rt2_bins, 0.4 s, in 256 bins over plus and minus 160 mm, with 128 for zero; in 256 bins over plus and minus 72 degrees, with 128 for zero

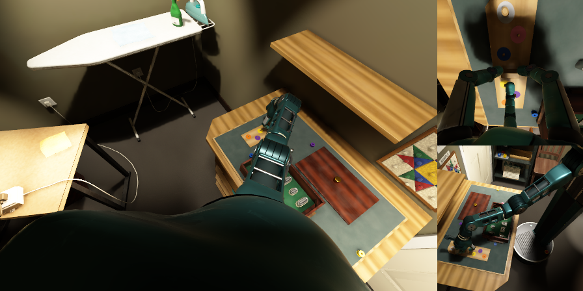R 699 32 56, 6 1 -100, -90 -42 -6, 31, tips 0 -24 152, 20 12 152, -20 12 153. Base. Camera 91 29 765, 47 22 -86, 43 -90 0

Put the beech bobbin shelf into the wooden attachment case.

0 127 129 115 129 128 128 203 128 128 128 128 128 128 128 128 128 128 128 128
